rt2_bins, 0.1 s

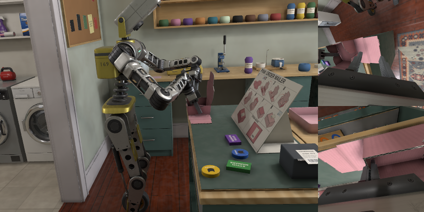R 438 -91 895, 42 1 -91, -2 100 0, 2. L 428 204 938, -10 -50 -86, 43 76 -49, 49. Base. Camera 323 -1507 1375, -7 95 -30, 100 6 -5

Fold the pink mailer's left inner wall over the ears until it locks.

0 128 128 128 128 128 128 255 129 139 112 120 139 151 123 128 128 128
